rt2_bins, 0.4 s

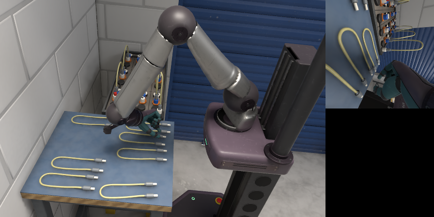R 325 -27 60, -71 5 -70, -2 -100 -5, 11, tips 15 28 124, 15 65 125, 7 44 74, -10 40 66, -21 39 59. Base. Camera 331 764 792, -1 -79 -61, -99 -5 9

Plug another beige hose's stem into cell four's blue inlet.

0 127 133 116 122 131 126 224 128 128 128 128 128 128 128 128 128 128 128 128 128 128 128 128 128 128
